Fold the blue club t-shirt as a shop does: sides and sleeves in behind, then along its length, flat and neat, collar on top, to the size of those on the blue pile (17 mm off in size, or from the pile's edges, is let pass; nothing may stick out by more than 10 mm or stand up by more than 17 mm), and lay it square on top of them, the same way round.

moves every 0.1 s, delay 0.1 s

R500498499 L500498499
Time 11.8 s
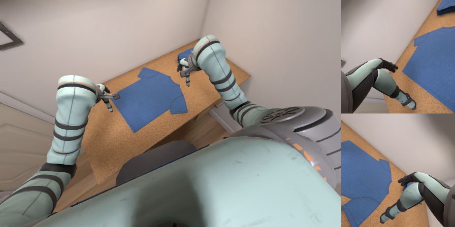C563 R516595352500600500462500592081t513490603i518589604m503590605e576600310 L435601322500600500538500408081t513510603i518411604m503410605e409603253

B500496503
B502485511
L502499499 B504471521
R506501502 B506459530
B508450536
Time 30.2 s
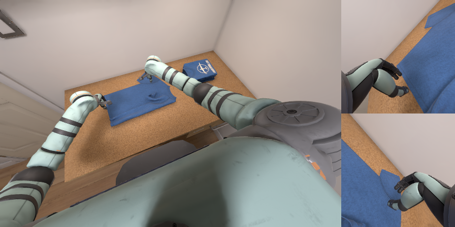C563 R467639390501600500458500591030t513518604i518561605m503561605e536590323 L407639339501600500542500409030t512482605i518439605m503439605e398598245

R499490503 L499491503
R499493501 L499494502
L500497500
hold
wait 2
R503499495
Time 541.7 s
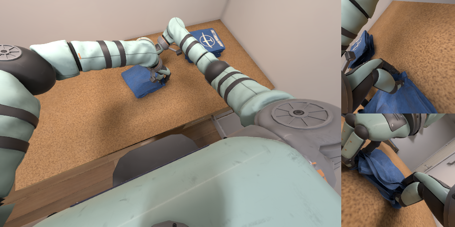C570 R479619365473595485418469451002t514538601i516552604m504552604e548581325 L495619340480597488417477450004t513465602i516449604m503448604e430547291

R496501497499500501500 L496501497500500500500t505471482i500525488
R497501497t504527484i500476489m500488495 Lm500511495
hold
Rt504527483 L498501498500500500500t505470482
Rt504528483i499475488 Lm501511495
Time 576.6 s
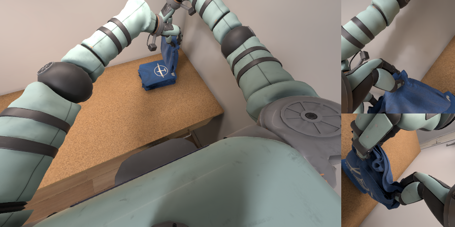C566 R496581406509589545409526467001t514537603i518550605m504550605e553553339 L506581379519593531410529467002t513464602i517449606m502449605e443550295

R499497497
hold
L499498497
L499498497
hold
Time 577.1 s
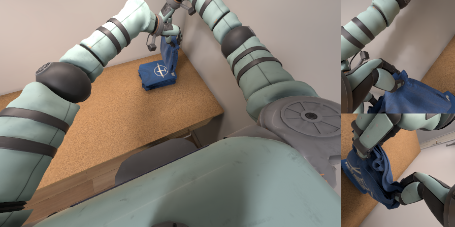C566 R496581406509589545409526467001t514537603i518550605m504550605e553553339 L506581379519593531410529467002t513464602i517449606m502449605e443550295

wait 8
R500499498500500499500 L500498497500500499500
L500499498
R501499499501500498500 L501499498501500498500
R503500499501500497500 L502500498502500497500
R504502499501500497500 L502501498502500496500
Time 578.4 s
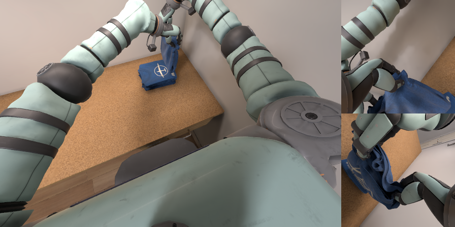C566 R496581406510589545409527467001t514537603i518550605m504550605e553553339 L506581379520593531411530467002t513464602i517449606m502449605e443551295

R504502499502500496500 L503501498502500496500
R504502499502500495500 L504501498502500495500e503503501
R505503499502500495500 L505501499502500495500e504502500
R505503499501500495500 L504502499502500495500e505505499
R505503499501500495500 L505503498502500495500e504507499
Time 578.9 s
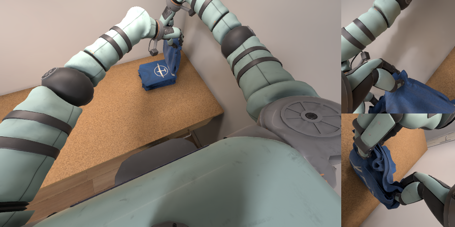C565 R499584407517586548412535468001t514536603i518550605m504550605e553553339 L509583379528590534414539468002t513463602i517449606m502449605e443553294

R505503499502500495500 L505502498502500495500e505506499
R505503499502501495500 L505502498502500494500e505506499
R504502499501501496500 L505501498502500495500
R504503499501500496500 L504501498502500495500t505470481i499529485
R504502499502500496500 L503501498502500496500
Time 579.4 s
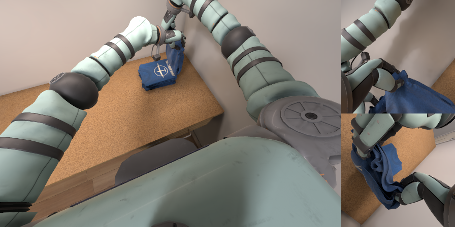C566 R503587407525583549415544469001t514536603i518550605m504550605e553553339 L513585380536586537418548470002t513463602i517448606m502449605e444556293

R503501499501500497500 L502500498502500497500
R501500499501500498500 L501499498501500498500i499529485m502514493e504499500
R500499498 L500499497e502496502
L500497497500500499500
R500498498 L500497497
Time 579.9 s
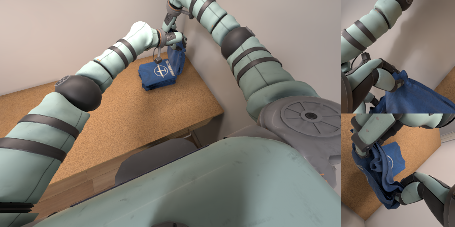C566 R504588408529581551418548470001t514536603i518550605m504550605e553553339 L514586381540583539420553471002t513463602i518448606m504449606e445558293

hold
hold
L499498497
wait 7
R499499498501499500500 L499498497
L499499497
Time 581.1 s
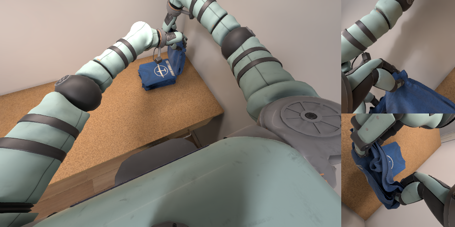C566 R504588408529581551418548470001t514536603i518550605m504550605e554553339 L514586381541583539420553471002t514463602i518449606m505449606e445558293

R499501497501500500500 L498501497
R498502497 L498502497e500499500
R498504497e498499501 L498503496
R497505497 L496504496
R495504497 L494504495
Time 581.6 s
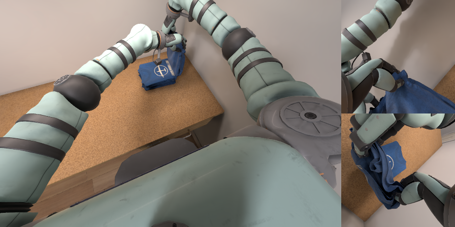C566 R503590407529580552418549470001t514536603i518550605m504550605e554554339 L514588380541583539420553471002t514463602i518448606m505449606e445558293

R493504496 L492504495
R490502494 L489502494
R488500494 L487500493
R488499494 L486498493
R488499494 L486498493
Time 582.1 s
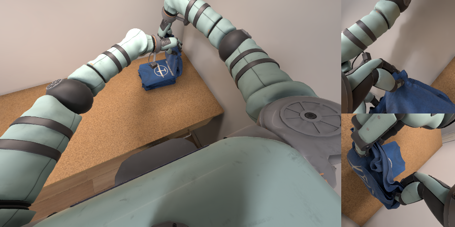C566 R499592406529580552418549470001t514536603i518550605m504550605e552555339 L508591378541583539420553470002t514463602i518448606m505449606e438560292

R488499494 L487499493
R488499494 L488500493
R488501494 L488501493
R488502494 L487502494
R488502494 L487503494
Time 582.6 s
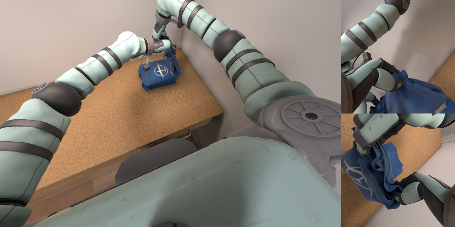C566 R493593404529581552418549470001t514536603i518550605m504550605e548556339 L502592376541583539421553470002t514463602i518448606m505449606e430562291

R489503495 L488504494
R489504495 L489504494
R489505494 L488504494
R489505494 L488505494
R490505495 L489505495
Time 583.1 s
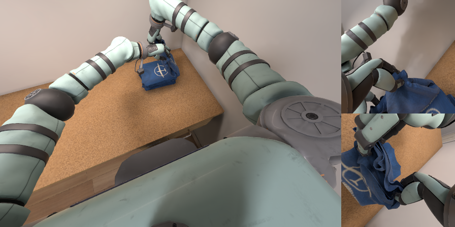C566 R486597401529580552418549470001t514536603i518550605m504550605e544557338 L495595374541583539420553471002t514463602i518448606m505449606e424565288

R490505495 L489505495
R490505495 L490506494
R490506495 L490506495
R490506494 L490506495
R491506495 L490507495
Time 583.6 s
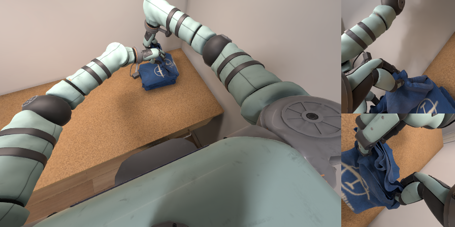C565 R480601399529581552418549470001t514536603i518550605m504550605e539558337 L489600372541583539420553470002t514463602i518448606m505449606e420569286

R492507496 L490507495
R492508495 L491508495
R492507495 L492508495
R492508496 L492508496
R493508496 L492509496
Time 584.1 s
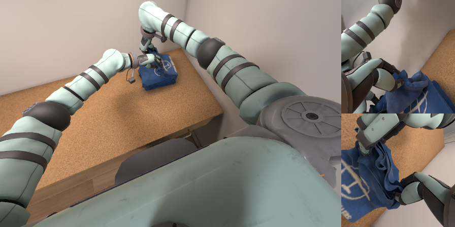C565 R476606398529580552418549470001t514536603i518550605m504550605e535560336 L485605370541583539420553471002t514463602i518448606m505449606e417573283

R494508496 L493509496
R494509496 L494509496
R494510496 L494510496
R495510496 L494511497
R496508497 L496509497
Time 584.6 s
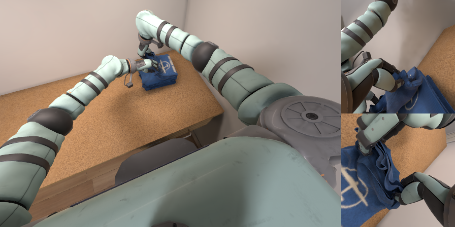C565 R472612397529581552418549470001t514536603i518550605m504550605e531562334 L481611369541583539420553470002t514463602i518448606m505449606e417577280

R498507497 L497508497
R498506497 L497507497
R498505497 L498505497
R499504497 L499504498
R499503498 L499503498
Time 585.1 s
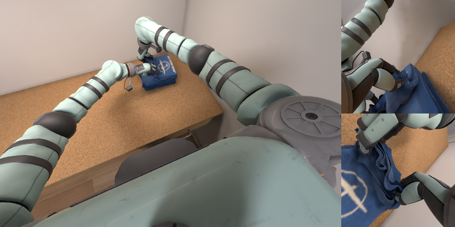C565 R470617396529581552418549470001t514536603i518550605m504550605e528563333 L479616368541583539420553471002t514463602i518448606m505449606e418580279

R499501498 L499501498
hold
L500499498
hold
hold
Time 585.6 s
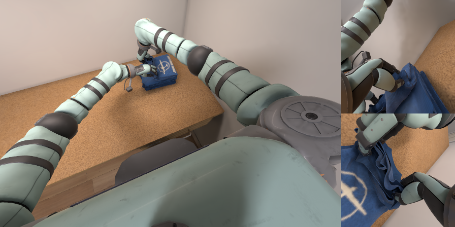C565 R470618396529580552418549470001t514536603i518550605m504550605e527564332 L479618368541583539420553471002t514463602i518448606m505449606e418581279

hold
hold
L500498499
R502498498 L501498500
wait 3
R500499498
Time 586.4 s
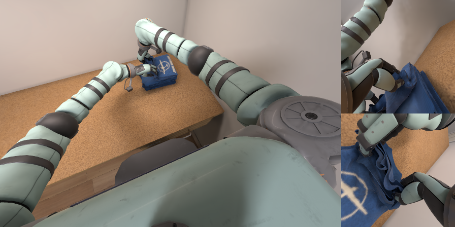C565 R470618396529580552418549470001t514536603i518550605m504550605e528564332 L479618369541583539420553471002t514463602i518448606m505449606e419581279

R499499498 L499499498
R498500497 L498501498
R497501497 L497502497
R496502497 L497503497
R496503496 L496503497
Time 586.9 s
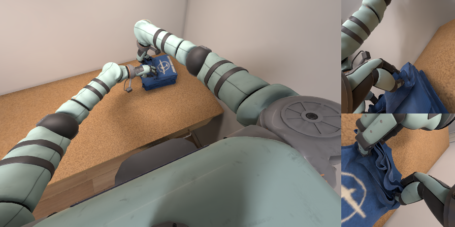C565 R469619396529580552418549470001t514536603i518550605m504550605e526564332 L478619368541583539420553470002t514463602i518448606m505449606e419581278

R496504496 L496504497
R496503496 L497504498
R497503496 L497504498
R497504497 L498505498
R498504497 L499505498
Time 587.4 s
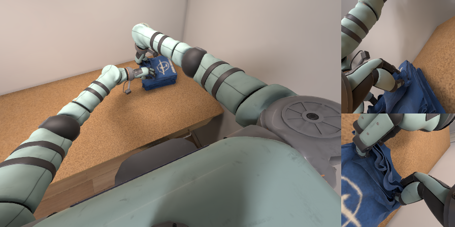C565 R466622395529581552418549470001t514536603i518550605m504550605e522564330 L476622368541583539421553471002t514463602i518448606m505449606e419583278

R498502497 L499503498
R499501497 L499501498
R500500497 L499501498
hold
hold
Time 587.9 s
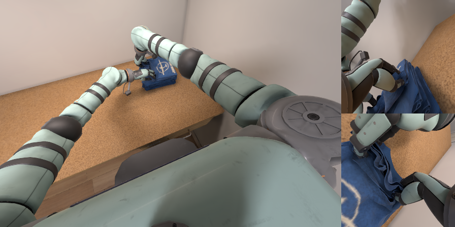C565 R465624395529580552418549470001t514536603i518550605m504550605e519564329 L475624368541583539420553471002t514463602i518448606m505449606e420584277

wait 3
R501498498
Rt503529483i498477489m500488494 Lt504473484i498526487m499513494
Rt501515493i499486495m500493497 L500498499t501486494i499517493m499508496
R501497498t499497500i499498499m500500499 Lt500504501i500504498m500502499
R500497497t498493501i499500500m501500500 L500497498t499507502i500502499m501502500e499496502
R500496497t498488501i499504500m500505500 L499497498t499512502i500497499m500497500
